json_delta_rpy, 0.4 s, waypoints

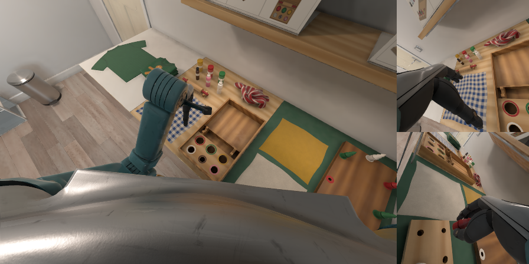R 62 -419 89, 5 -6 -100, 97 25 4, 18, tips 15 30 124, 24 63 125, 7 64 125. L 403 72 238, 0 0 -100, -100 0 0, 96, tips 15 12 123, 21 -106 124, 4 -106 125. Base. Camera 115 5 630, 45 4 -89, 10 -100 0

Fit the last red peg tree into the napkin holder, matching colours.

{"right": {"position": {"x": 121.9, "y": -91.4, "z": -4.0}, "rotation": {"roll": -0.1, "pitch": -0.3, "yaw": 2.8}, "grip": 0.03, "thumb": {"thumb_x": 0.6, "thumb_y": 4.7, "thumb_z": -1.2}, "index": {"index_x": -0.5, "index_y": -2.9, "index_z": -0.7}, "middle": {"middle_x": -0.1, "middle_y": -2.0, "middle_z": -0.3}}, "left": {"position": {"x": 0.2, "y": 0.6, "z": 0.0}}}
